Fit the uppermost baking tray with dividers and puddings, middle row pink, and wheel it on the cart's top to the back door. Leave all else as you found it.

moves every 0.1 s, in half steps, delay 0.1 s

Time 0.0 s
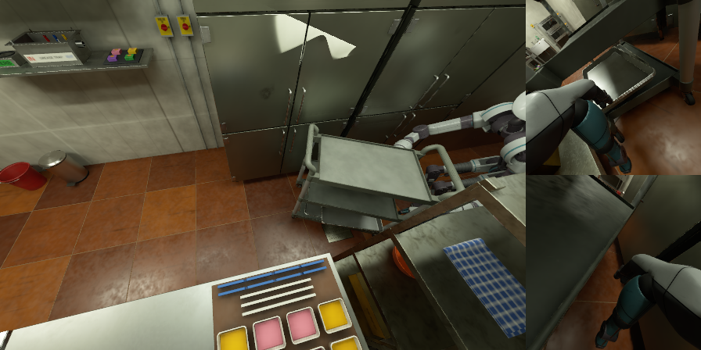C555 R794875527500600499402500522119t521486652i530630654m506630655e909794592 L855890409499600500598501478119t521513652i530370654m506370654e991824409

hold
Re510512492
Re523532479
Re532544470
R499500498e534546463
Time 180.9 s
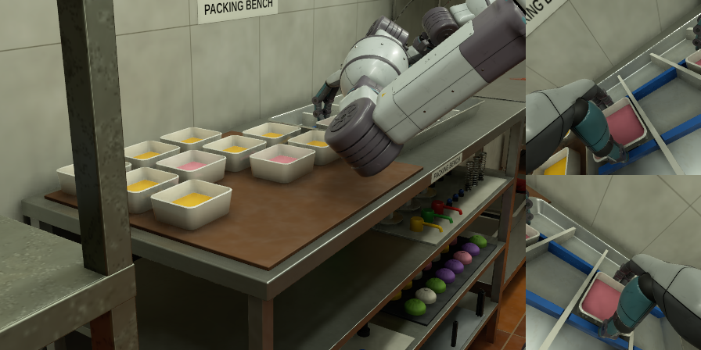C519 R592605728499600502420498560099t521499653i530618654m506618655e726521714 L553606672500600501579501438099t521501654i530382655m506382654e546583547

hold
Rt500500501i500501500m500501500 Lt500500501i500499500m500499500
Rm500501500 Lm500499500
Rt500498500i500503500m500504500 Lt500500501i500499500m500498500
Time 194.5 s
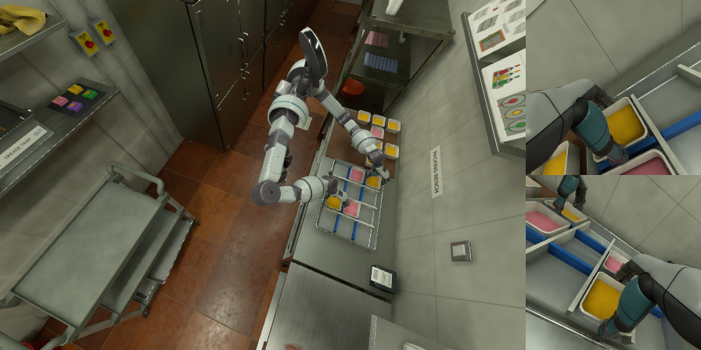C562 R638806361502600499592497460098t521500653i530617655m505618654e510712334 L717807401500600500409500541098t521502654i529384655m506383655e673774525

R500498500500500500500 L500498500500500500500
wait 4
R500500500t500518501i500488501m500494500 L500500500t501483502i500511501m500506500
Rt500501500i500499500m500499500 Lt499500500i500501500m500501500
Rt500499500i500501500m500501500 Lt500501500i500499500m500499500
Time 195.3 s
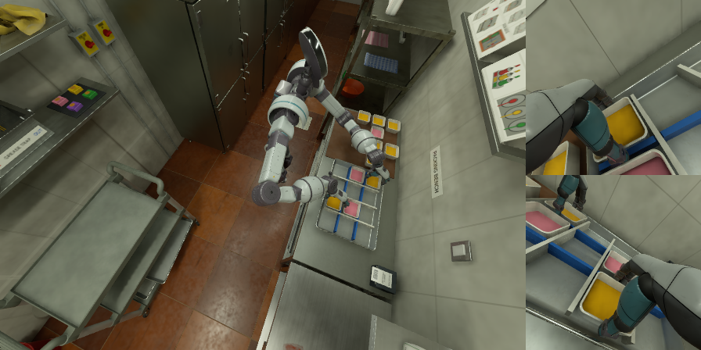C562 R638806361503600499592497460098t521500653i530617655m506618654e510712334 L717807401500600500409500541098t521502654i529383655m506383655e673774525

hold
Rt500501500i500501500m500502500 Lt500501500i500500501m500499500
Rt500501500i500501500m500502500
Rt500499500i500503500m500504500 Li500501500
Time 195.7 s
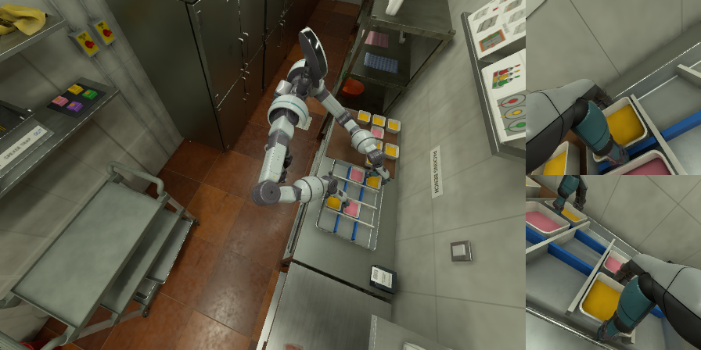C562 R637806361503600499592497460102t521496653i530619654m506619654e510712334 L717807401500600500409500541102t521503654i530381655m506380655e673774525

Rt500499501m500505500
Ri500501500 Lt501501500
Rm500505500
R504482505502498501500 L504482505500500497500t501502500
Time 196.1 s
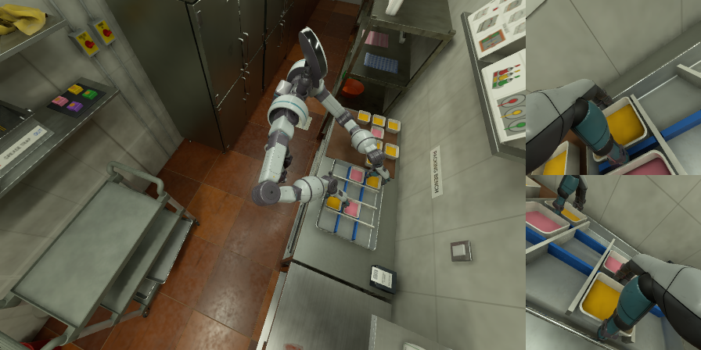C562 R637806361503600499592497460105t521496654i530622654m505621655e510712334 L717807401500600500409500541103t521503654i530380655m506380655e673774525

R509450512503498502500t500498500 L508450513498500496500
R518436526 L518432529i500502501
R528448549t500499499m500498500 L530446550i500499500m500499500
R538472569499500502500m500497500 L541474569i500498500m500498500e519488557
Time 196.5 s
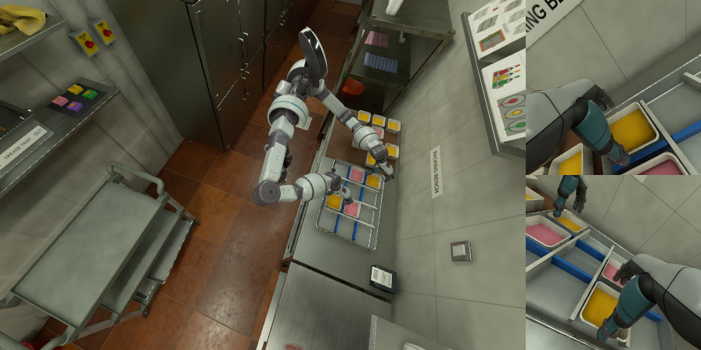C562 R640796366502600500592498461108t521494654i530622654m505625655e510711334 L720797405502600499409502541104t521505654i530382655m506380655e675772528

R546484578 L551488582e520490570
R551494584 L557492586500498503500i500498500e513492575
R552500587 L557496591e508494576
R552498590 L557496591e506492578
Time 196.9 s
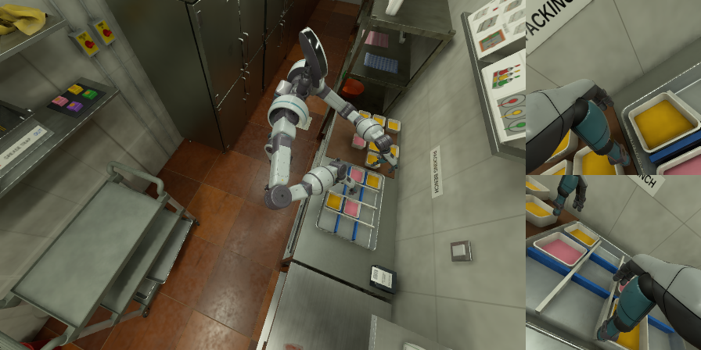C562 R650794383501600500592499461107t521494653i530622654m505622655e525720332 L731794423501600499409501541106t521505654i530379655m506378655e679770542

R551498592 L555500592e504492578
R552500590 L555500592500498500500e502490574
R553500588e609544518 L558498592e500488573
R552502590500498500500e612540525 L558500592e500486570
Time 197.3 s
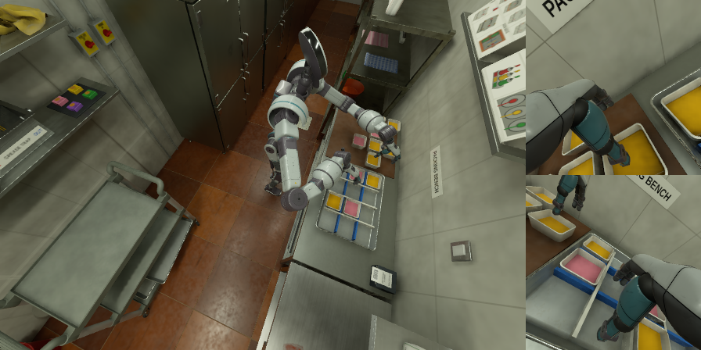C562 R661793403501600500592499461107t521494653i530622654m505622655e548731333 L743794443501600499408502540107t521505654i530378655m506378655e679768559

R552500590e611542532 L557502594e496486568
R552498590e609540538 L555498592e496484565
R549500590e607536544 L555498592e494484561
R549502590e605534550 L555500592500498500500e494484558
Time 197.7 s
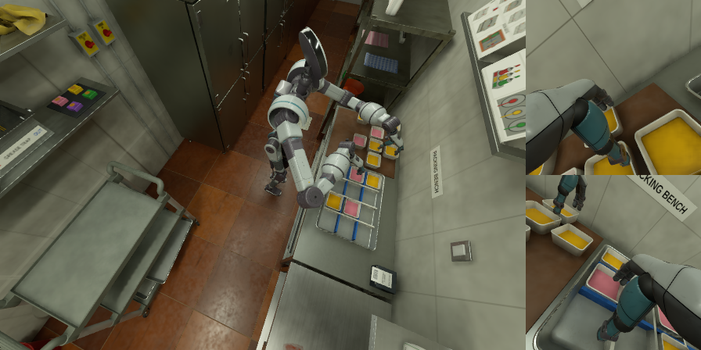C562 R672793423501600500592499461107t521494653i530622654m505622655e572740340 L756794464501600499408501540107t521505654i530378655m506378655e679765574

R552500590e603532556 L557500591e493482555
R552500590e600528561 L557500591e494480551
R552498590e594524564 L555500592
R552500590e590520566 L557500594
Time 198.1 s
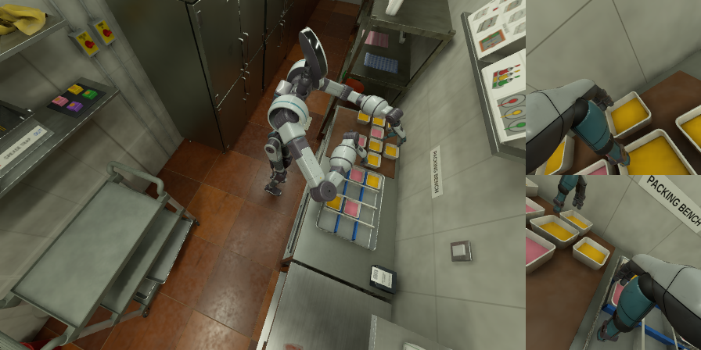C562 R683794442501600500592499461107t521494653i530622654m505622655e595747352 L768794484501600499408501539107t521505654i530378655m506378655e677761586

R551500589e587518571 L557498594500498500500
R549500590e582516575 L555498592
R552500590e578512576 L555498592
R552500590498498499500e572508577 L557498591
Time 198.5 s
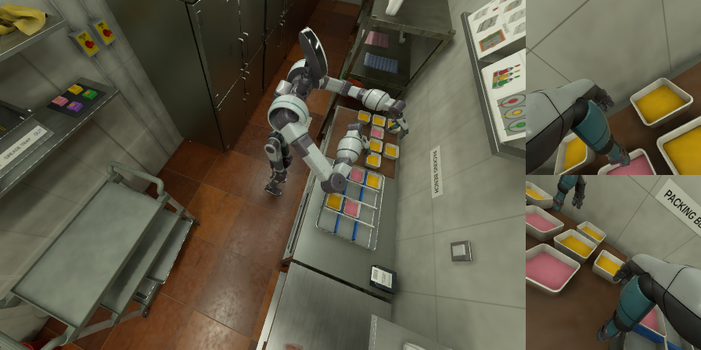C562 R694794462500600500592500461107t521494653i530622654m505622655e614751368 L781794504501600499408501538107t521505654i530378655m506378655e676756595

R549500590e567506581 L554502591
R551500589e561504582 L555502592500498500500
R551504589501500498500e557504581 L555504592
R551510589e553506583 L553512588
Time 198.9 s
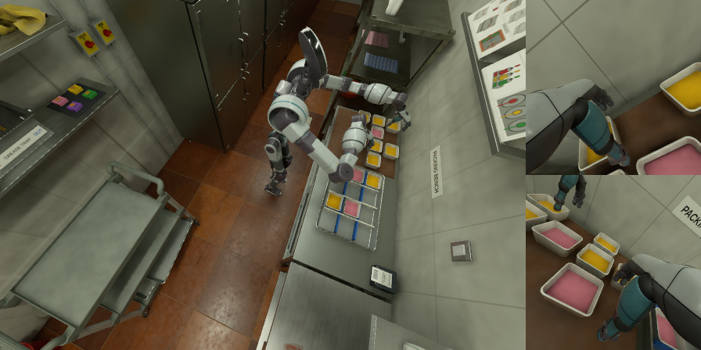C562 R706794482500600499593499462107t521494653i530622654m505622655e629752386 L793794524501600499407501537107t521505654i530378655m506378655e675752600

R551514589e547506586 L555518587500500500500
R541510569 L544514568
R519506532 L520508533
hold
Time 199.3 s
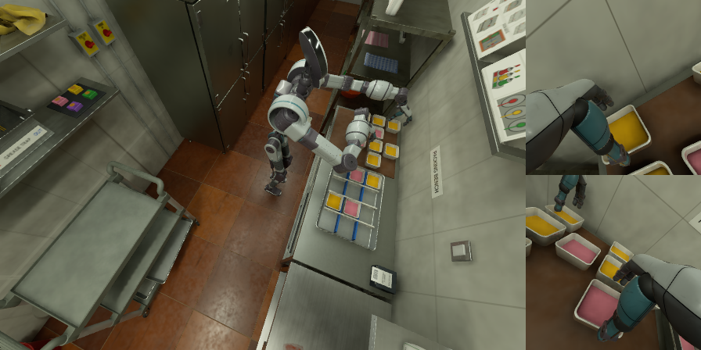C562 R715796499500600499592500462107t521494653i530622654m505622655e639753404 L803798541500600499407500537107t521505654i530378655m506378655e676749601

hold
R498498496
hold
hold
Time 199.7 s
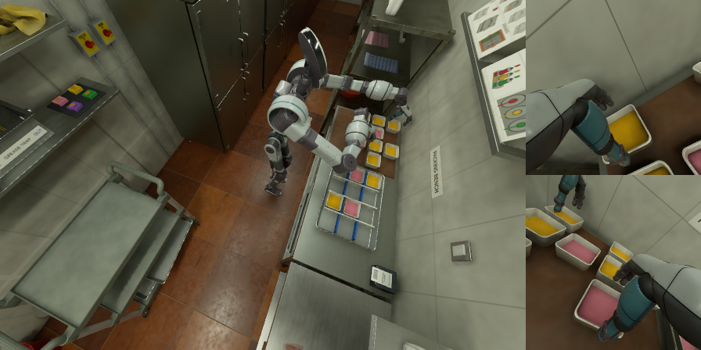C562 R715796498501600500593499462107t521494653i530622654m505622655e639753404 L803798540501600499407501537107t521505654i530378655m506378655e676750601

hold
hold
hold
hold
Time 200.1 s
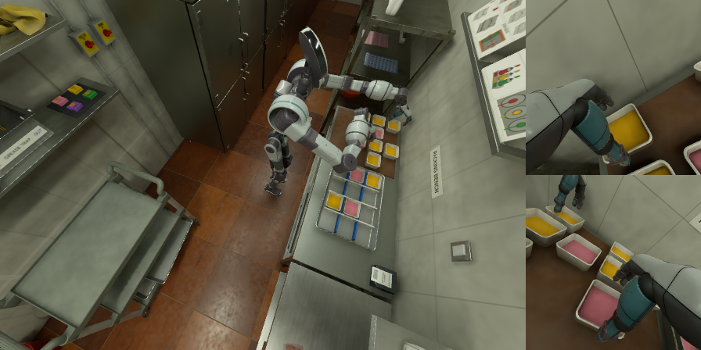C562 R715796498501600500593499462107t521494653i530622654m505622655e639753404 L803798541501600499407501537107t521505654i530378655m506378655e676750601

R498500496 L498500496
hold
hold
hold
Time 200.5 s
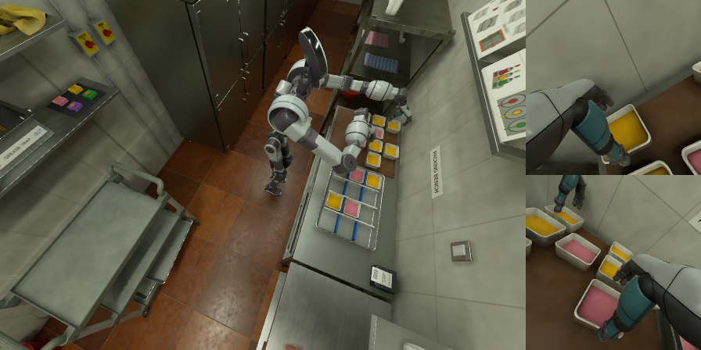C562 R715796498501600500593499462107t521494653i530622654m505622655e639753404 L803798540501600499407501537107t521505654i530378655m506378655e676750601

R498516499500498500500t500498500i500502500m500501500 L499512502t500502500i500498500m500498500
R495530496m500502500 L497526500
R495534496 L497534500
R501528498 L500528500
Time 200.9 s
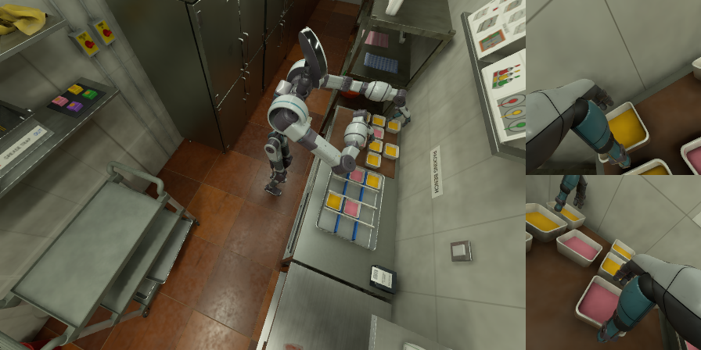C562 R714800497501600500593499463110t521493653i530623654m505623655e638755403 L802801540501600499407501537110t521507654i530377655m506377655e676751600

R503524500 L502524501
R500522500e498504499 L500522500
R498512499 L500512500
L500504500
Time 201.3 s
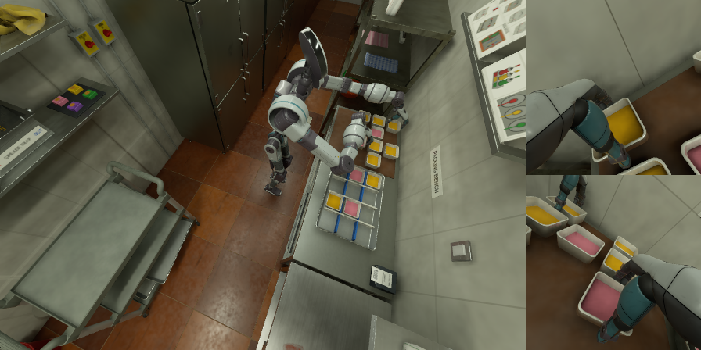C562 R714805497501600500593499463111t521492653i530624654m505624655e637757404 L803806540501600499407501537111t521508654i530376655m506377655e675753600

hold
hold
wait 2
R502500501
L500502503
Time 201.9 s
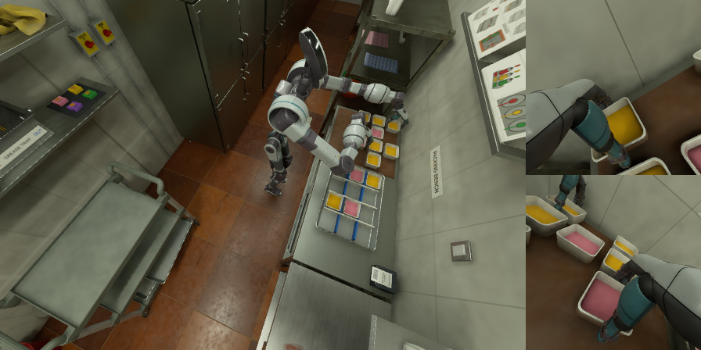C562 R714806497501600500593499463111t521492653i530624654m505624655e637757403 L803807540501600499407501537111t521508654i530376655m506377655e675753600

R500502503
hold
R500500500
hold
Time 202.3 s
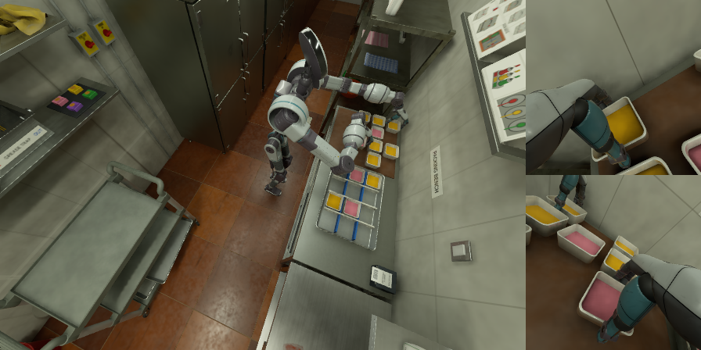C562 R714806497501600500593499463111t521492653i530624654m505624655e637757404 L803807540501600499407501537111t521508654i530376655m506377655e675753600

Rt501504500i500495500m500497500 Lt500498500i500502500m500503500
Rt501506500i500494500m500495500 Lt500497500i500504500m500505500
Ri500494500
Rt500506500i500499500m500495500 Lt500497500i500503500m500505500
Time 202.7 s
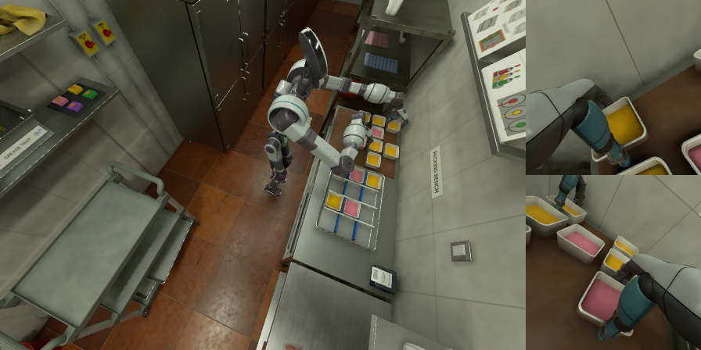C562 R714806497501600500593499463104t521496653i530620654m505621655e637757404 L803807540501600499407501537106t521505654i530379655m506379655e675753600

Rt500501500m500495500 Lt500497500i500498500m500499500
Rt500503501i500498501m501500500 Lt500501500i500499500m501500500
Rt500515501i500489501m500496500 Lt500489502i500507501m500504500
Rt501529501i500481501m500492500 Lt500475502i500517502m500509500
Rt501538499i499475501m500488500 Lt501466501i500522502m500513500
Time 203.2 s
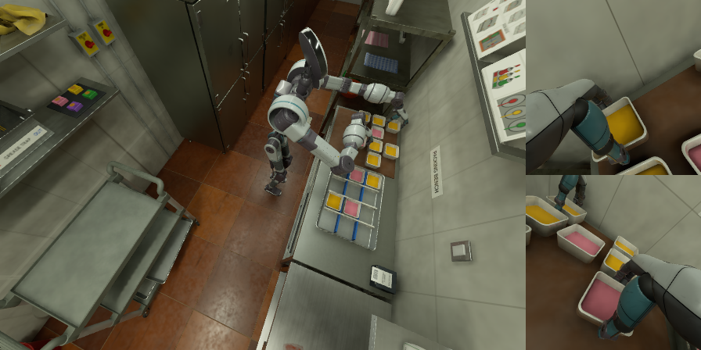C562 R714806497501600500593499463099t522498653i530617655m506619654e637757404 L803807540501600499407501537101t522502654i530381655m506381655e675753600

hold
Rt502537499m500488500 Lt501468500i499521501
R500498500 L500498500
R500482500 L500482500
R500456500 L500454500
R498432496 L495428496
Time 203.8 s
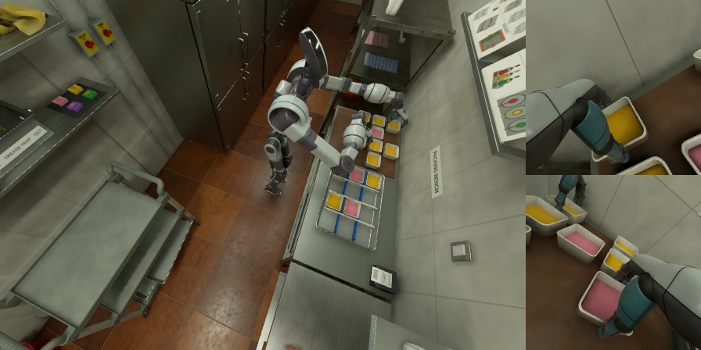C562 R714805497501600500593499463098t522500653i530617655m505618655e637757403 L803807540500600500407501537098t522501654i529383655m506382655e675753600

R492422487e509462484 L487416490
R486432472e502464471 L475426481
R482444454e490472457 L462440471
R477462435e475484441 L449464458
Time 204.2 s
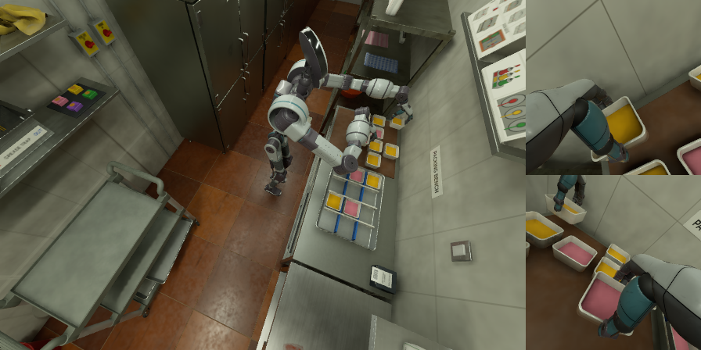C562 R714792495501600500593499463098t522500653i530617655m505618655e639750400 L801792539501600499407501537098t522500654i529383655m506382655e676748603

R470480417e460492427 L437480447
R465490403e447494417 L426490439502502501500
R462496398e438494413 L420496434
R461500395e431494412 L418500433
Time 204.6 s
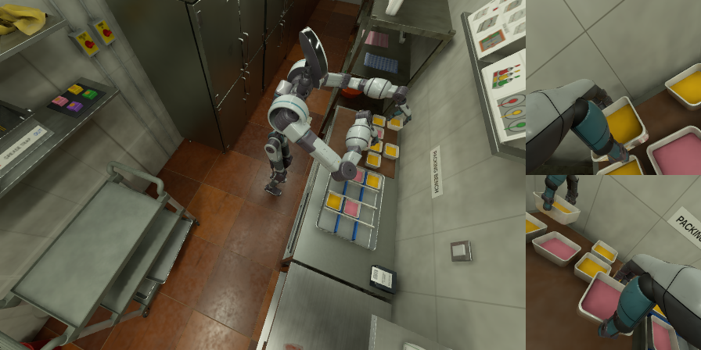C562 R709785480501600500593499463098t522500653i530617655m505618655e630748384 L789786530501600500407501537098t522500654i529383655m506382655e673749608

R460504394e426494416 L418502433
R461502395e421490419 L418502433
R461502395e418486423 L420502434
R461502395e413482426 L418502433499502502500
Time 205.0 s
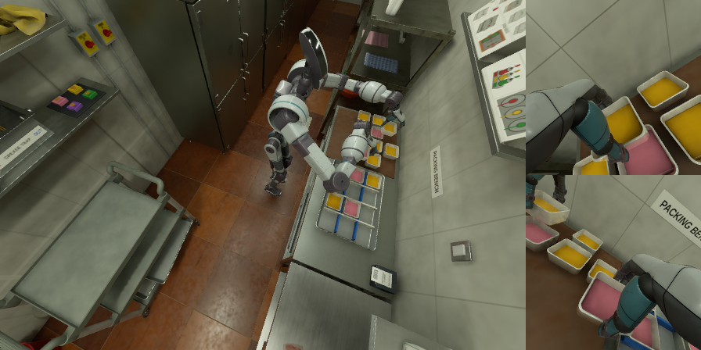C562 R699786454501600500593499463098t522500653i530617655m505618655e614747366 L769786513501600500408501538098t522500654i529383655m506382655e670753609

R460504394500502503500e409482431 L415506433
R463498394e407478437 L418500433500502500500
R461502395e404476442 L418502433
R461504395e401474445 L418504433
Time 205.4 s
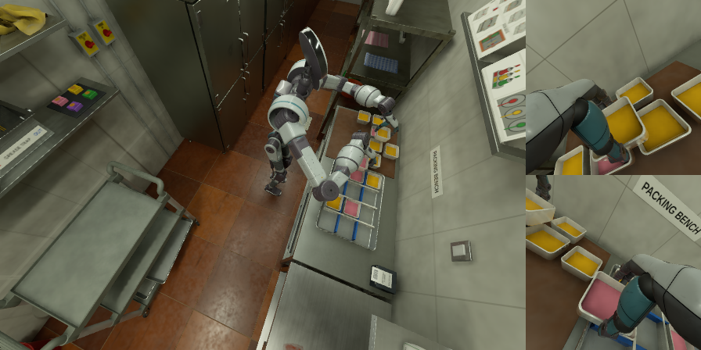C562 R691786431501600500593499462098t522500653i530617655m505618655e594743350 L751787499501600499408501539098t522500654i529383655m506382655e669757607

R461500395500502500500e402472451 L418500433
R461498395e401470455 L418500433
R461498395e401466462 L418498433t499469500i500520501
R461498395e401464468 L418498433500502500500
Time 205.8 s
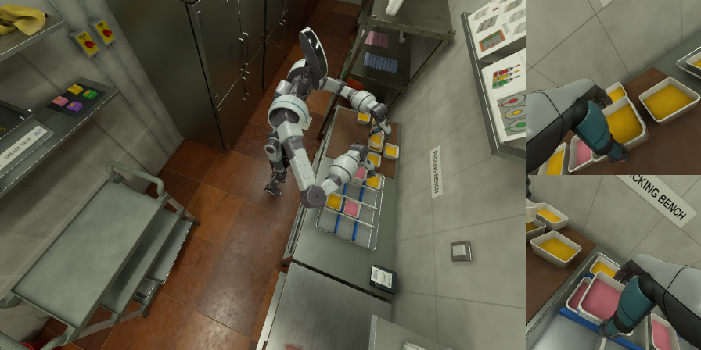C562 R683787408501600500592499462098t522500653i530617655m505618655e572737339 L733788484501600499408501539098t522500654i529383655m506382655e669762601

R461496395e404464475 L420496434
R461500395e407464480 L417502434
R463496394e411462482 L418498433
R461496395e414462487 L418498433
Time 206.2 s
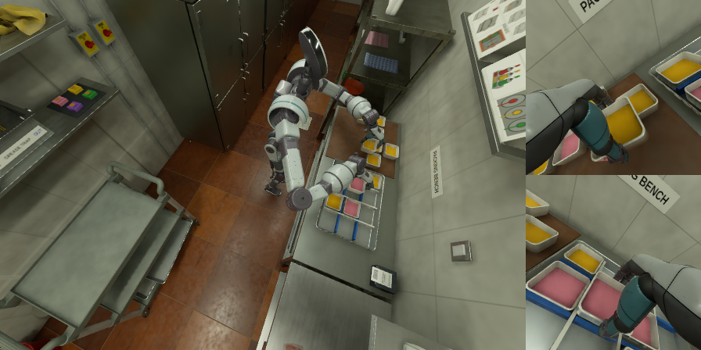C562 R675788385501600500592499462098t522500653i530617655m505618655e552729333 L715788469501600499408501540098t520501654i530383655m506382655e671768590

R461500395500502500500e420466492 L418500433
R464492395e422464496 L418492433
R460500394t501536499e430466500 L417500434500502500500t502469501
R460498397e436468502 L417500434
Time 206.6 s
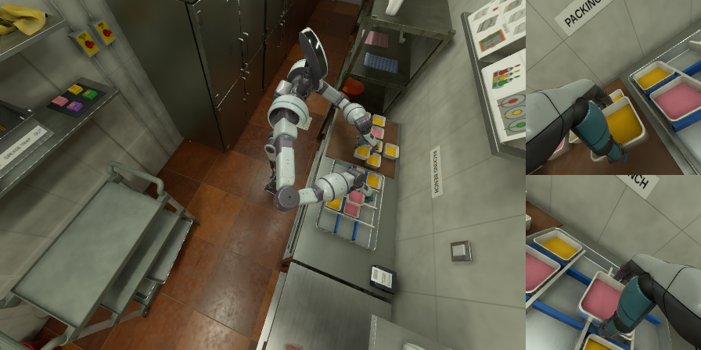C562 R668787364501600500592499461098t522500653i530617655m505618655e534721331 L700788456501600499408501540098t520501654i530383655m506382655e672774575

R460496397e442470504 L418498433
R461498395e446470504 L418500433
R461504395 L418504433
R463508397 L417510434e486520416
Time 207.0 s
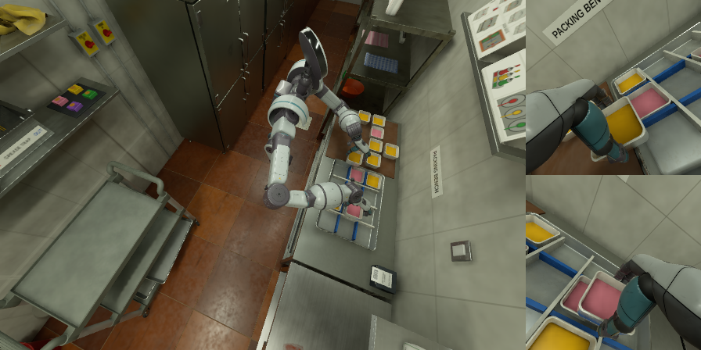C562 R660787341501600500592499461097t521500653i529617655m505618655e521715332 L682788442501600499409501541098t521501654i530383655m506382655e671779557

R463514399500502500500 L418518435e483520419
R472512424 L438516450500502500500
R485508466 L470508477
R498494496
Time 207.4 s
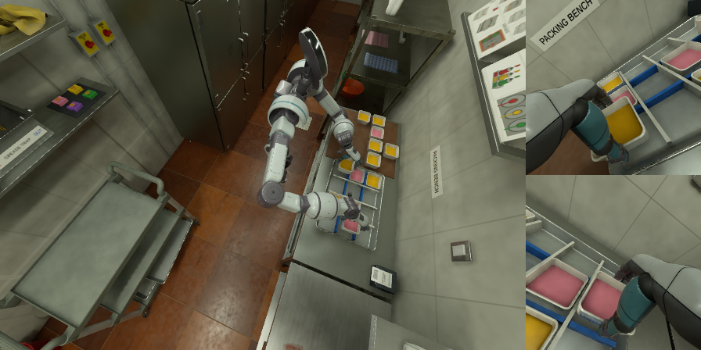C562 R652791318501600500592500461097t521500653i529617655m505618655e515712333 L663792426501600500409501541098t521501654i530383655m506382655e667784540

R501494506498500499500
R502496504
hold
hold
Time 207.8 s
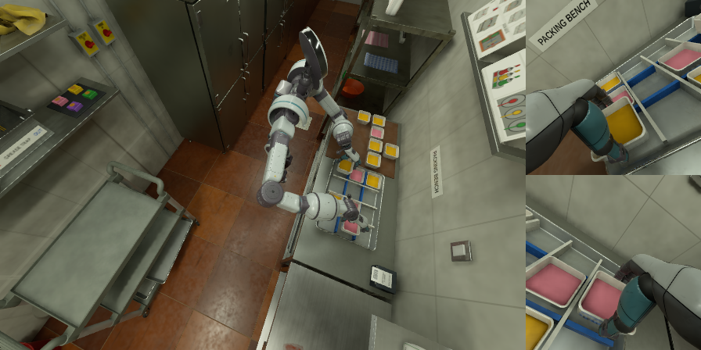C562 R652791317501600500592499461097t521500653i529617655m505618655e514712333 L662792426501600499409501541098t521501654i530383655m506382655e667784540

L498498499
hold
hold
hold
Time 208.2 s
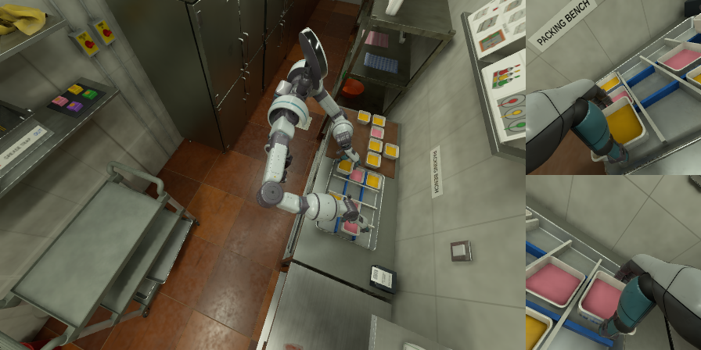C562 R652791317502600500592499461097t521500653i529617655m505618655e514712333 L662792426501600499409501541098t521501654i530383655m506382655e667784540

R499496504 L500496503
hold
L499496502
hold
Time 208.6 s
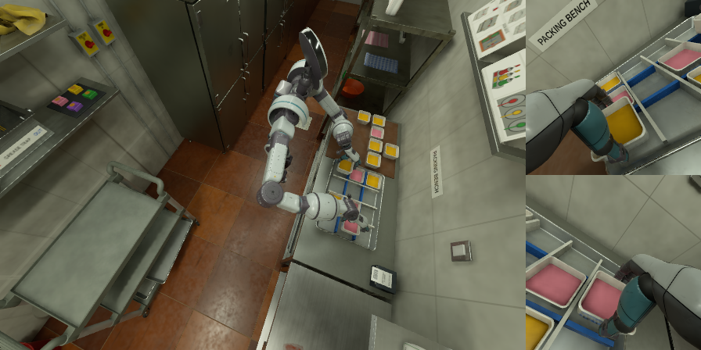C562 R652791317502600500592498461097t521500653i529617655m505618655e514712333 L662792426501600499409501541098t521501654i530383655m506382655e667784540

hold
R498502499 L488514499501498498500
R500510497502500501500 L478532496503498500500
R501516496503500500500 L482542497505498504500
R501516496503500500500 L494540498502500507500
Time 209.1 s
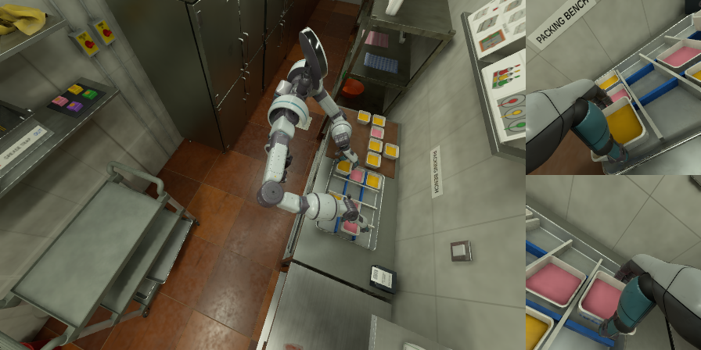C562 R652792317501600500592499461097t521500653i529617655m505618655e515712333 L660796426501600500409501541098t521501654i530383655m506382655e666786539

R500526497 L500538500501500506500e492508514
R499540502 L503532502
R499542502 L511516498500500500500
R499536502 L516508492
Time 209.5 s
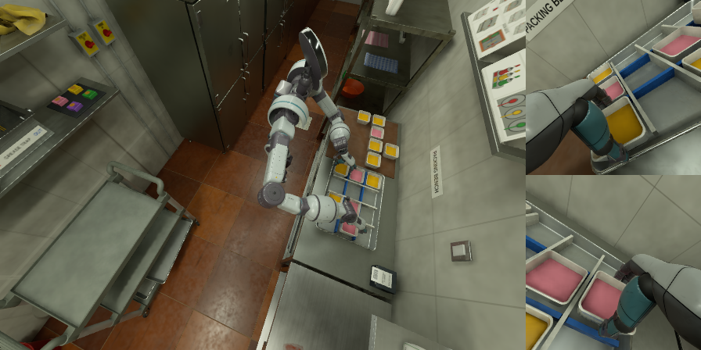C562 R652799316501600502592500461097t521500653i529617655m505618655e516714333 L659804426497600502408497540098t521501654i530383655m506382655e663788542

R500526500 L512512494498500493500
R500518500 L500520500494500488500
R500508500
L498508503498500499500
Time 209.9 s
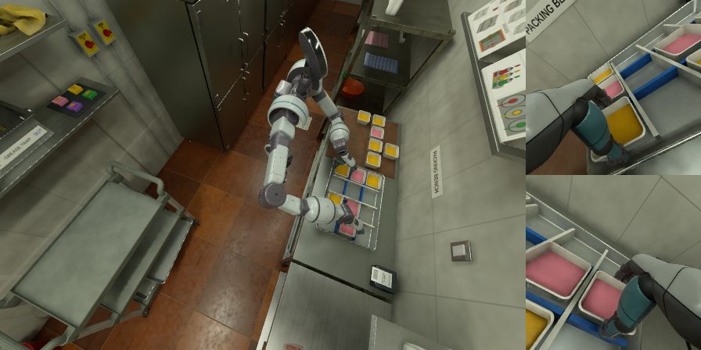C562 R652806316501600502592500461097t521500653i529617655m505617655e518716332 L662806424501600501408500540098t521501654i530383655m506383655e663789543

hold
hold
R501498498500500500500 L501498498500500500500
hold
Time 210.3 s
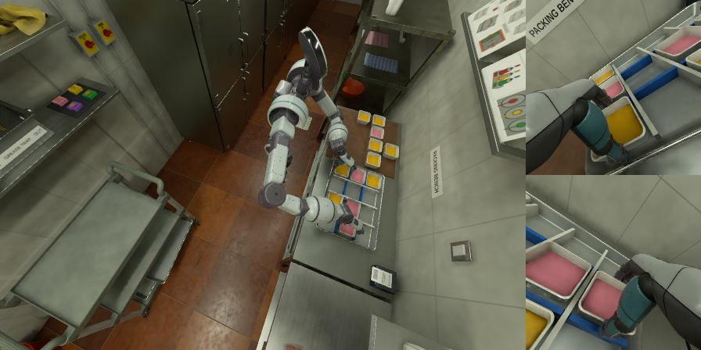C562 R652806316502600501592498461097t521500653i529617655m505617654e517716333 L661807425505600499408505540098t521501654i530383655m506382654e663789544

hold
hold
hold
R500498500500500500500 L500498500500500500500
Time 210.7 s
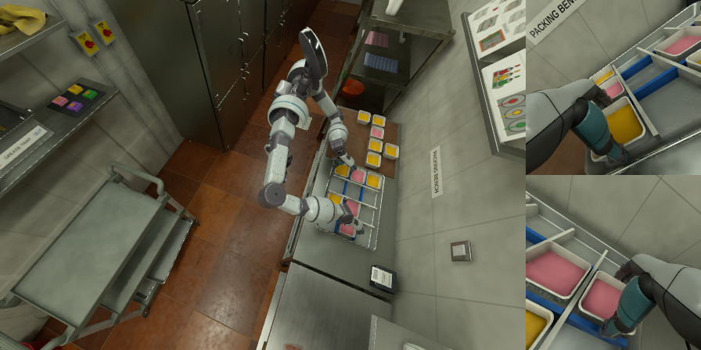C562 R652806316502600500592498461097t521500653i529617655m506617654e517716333 L662807425505600498409505540098t521501654i530383655m506382655e663789544

hold
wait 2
R500496500500500500500
hold
hold
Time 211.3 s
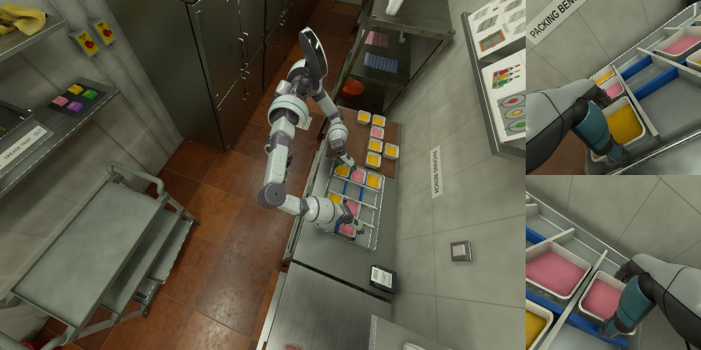C562 R652806316503600500592498461097t521500653i529617655m505617655e517716333 L662807424505600498408506540098t521501654i530383655m506382655e663789544

hold
R499500502t502531500i500479501m500490500 L500500500t502473501i500517502m500510500
Rt501513501i500491501m500496500 Lt501489501i500507501m500504500
Rt500499500i500501500m500501500 Lt500501500i500499500m500499500
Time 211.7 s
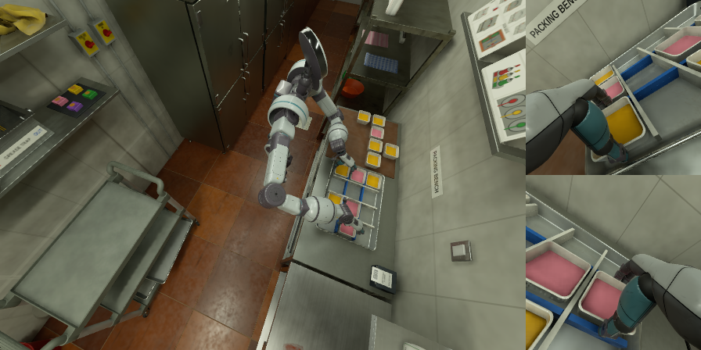C562 R652806316503600500592498461097t521500653i530617655m505618655e517716333 L662807424505600498408506540098t522501654i530383655m506382655e663789544

hold
Rm500501500 Lt499500500m500499500
Rt500501500i500501500m500501500 Lt499500500i500500501m500499500
Rt500499500i500502500m500502500
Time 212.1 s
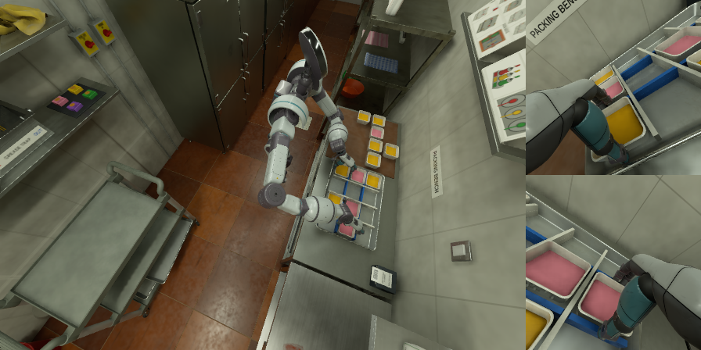C562 R652806316503600500592497461102t521497653i530619655m505619654e517716333 L662807424505600498408506540102t522503654i530381655m506381655e663789544

Rt500498500i500503500m500504500 Li500501500
Li500502500
Ri500500501m500502500 Lt499501500
R502498501t500499500i500499500m500499500 L499498502i500502500
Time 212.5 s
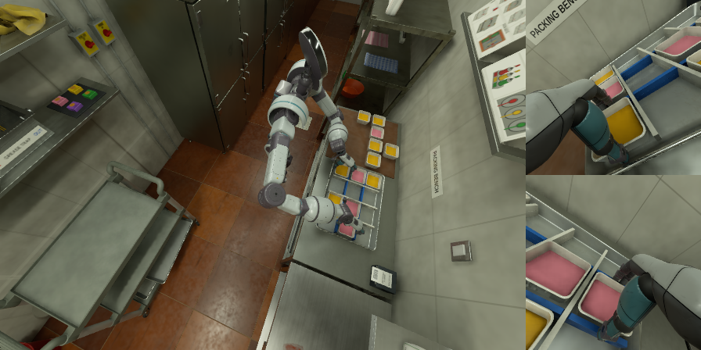C562 R652806316503600500592498461107t521495653i530622655m505623654e517716333 L662807424505600498408506540102t522503654i530380655m506380655e663789544

R505474506503500502500i500499500 L505472506502500504500
R509444517 L512442514504500505500
R521438539i500501500 L525434527i500502500
R532460560 L537454541i500499500m500498500e526474532
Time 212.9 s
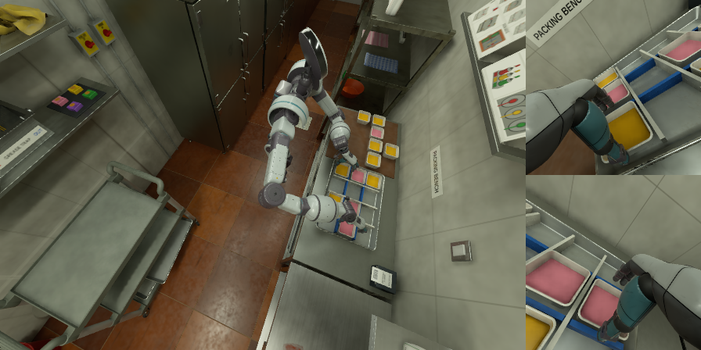C562 R653798319502600502592499460107t521494653i530621655m505622654e517715332 L664799426503600499408503540103t521504654i530382655m506380655e664787543

R546478575 L553476553t500501500i500497500e522478557
R554488584499500502500 L564486558499500502500e517480571
R558498592 L567496564e512482580
R557498594 L566498565e509480580
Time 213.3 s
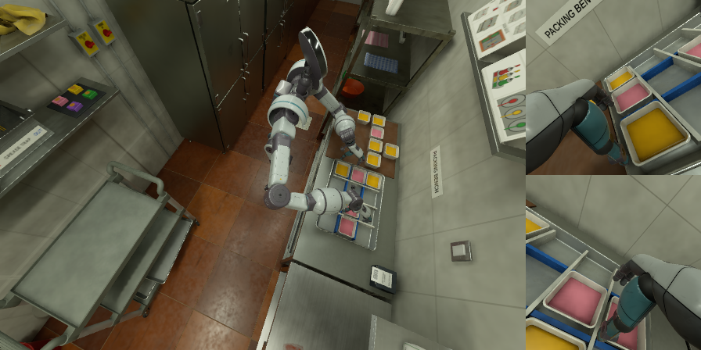C562 R663794336501600501592500461108t521494653i530622655m505622654e524718332 L675795438503600499408503540106t521505654i530379655m506378655e669783554

R556496595 L566498565500498500500t500501500e507478580
R556498595498498499500 L568496566e502474580
R557502596 L566500568e499474580
R559500595 L568500566i500499500
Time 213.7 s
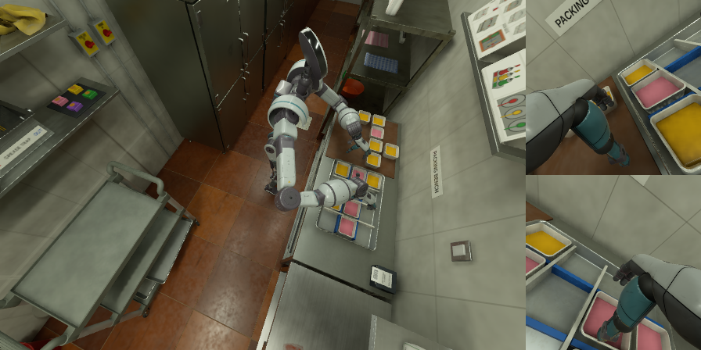C562 R675794357501600501592499461108t521494653i530622655m505622654e538725332 L690794452503600500408503539107t521506654i530379655m506378655e670778571

R559502595e586532513 L568502566500500503500
R559498595e588528517 L568498566
R559498595e590530521 L568498566
R556502595e592534525 L568500566500498500500
